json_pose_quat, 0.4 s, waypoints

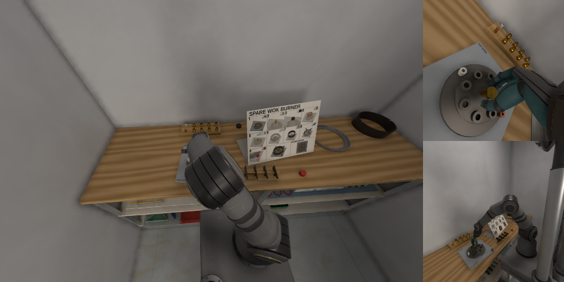R 442 176 62, -23 1 -97, 97 -6 -23, 29, tips 13 18 105, 21 60 106, 6 60 105. Base. Camera 16 154 693, 65 -5 -76, -7 -100 0
{"arm": {"position": [0.442, 0.176, 0.062], "rotation": [0.080, -0.725, -0.679, 0.080], "gripper": 0.029, "thumb": [0.013, 0.018, 0.105], "index": [0.021, 0.060, 0.106], "middle": [0.006, 0.060, 0.105]}, "base": [0.000, 0.000, 0.000]}

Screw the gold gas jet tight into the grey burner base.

{"arm": {"position": [0.443, 0.177, 0.065], "rotation": [0.033, -0.303, -0.947, 0.103], "thumb": [0.013, 0.019, 0.105], "index": [0.021, 0.061, 0.106], "middle": [0.006, 0.059, 0.105]}, "base": [0.000, 0.001, 0.000]}
